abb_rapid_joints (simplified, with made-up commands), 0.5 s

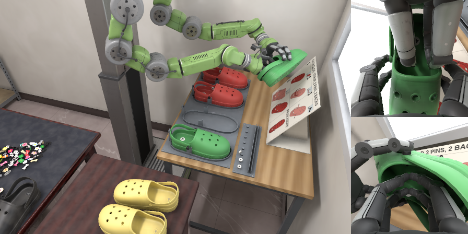R joints -30 -19 61 59 3 -39 126, 628 99 273, 83 41 -38, 30 -90 -31, 0, tips 18 -6 146, 18 7 147, -18 4 143, -18 -9 144. L joints 13 -15 67 45 88 -79 -44, 646 113 296, 62 -72 -33, -30 17 -94, 110, tips 18 76 142, 18 -50 151, -18 -41 148, -18 66 143. Torso joints 791. Base. Camera 571 -1011 898, -28 70 -66, 94 34 -3
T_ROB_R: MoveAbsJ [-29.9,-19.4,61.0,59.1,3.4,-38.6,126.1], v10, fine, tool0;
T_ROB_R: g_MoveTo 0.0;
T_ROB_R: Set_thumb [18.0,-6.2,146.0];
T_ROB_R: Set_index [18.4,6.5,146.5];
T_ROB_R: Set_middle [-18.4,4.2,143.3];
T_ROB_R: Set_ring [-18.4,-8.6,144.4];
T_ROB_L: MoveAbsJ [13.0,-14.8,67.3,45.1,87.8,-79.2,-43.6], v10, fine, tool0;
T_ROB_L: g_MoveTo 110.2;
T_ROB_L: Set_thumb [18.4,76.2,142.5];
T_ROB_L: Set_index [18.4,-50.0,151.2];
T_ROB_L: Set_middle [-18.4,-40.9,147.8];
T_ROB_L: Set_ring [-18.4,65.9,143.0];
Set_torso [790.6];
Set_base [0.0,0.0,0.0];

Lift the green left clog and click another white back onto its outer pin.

T_ROB_R: MoveAbsJ [-29.3,-19.1,63.6,59.1,6.5,-43.9,125.3], v40, fine, tool0;
T_ROB_R: Set_thumb [18.0,-4.0,145.0];
T_ROB_R: Set_index [18.4,2.6,144.9];
T_ROB_R: Set_middle [-18.4,7.2,144.4];
T_ROB_R: Set_ring [-18.4,-7.4,144.0];
T_ROB_L: MoveAbsJ [12.9,-14.3,68.2,45.3,88.0,-79.0,-42.3], v40, fine, tool0;
T_ROB_L: g_MoveTo 94.9;
T_ROB_L: Set_thumb [18.3,11.2,143.5];
T_ROB_L: Set_index [18.4,16.7,130.4];
T_ROB_L: Set_middle [-18.4,19.0,118.7];
T_ROB_L: Set_ring [-18.4,-17.7,119.6];
Set_base [-0.1,0.0,0.0];
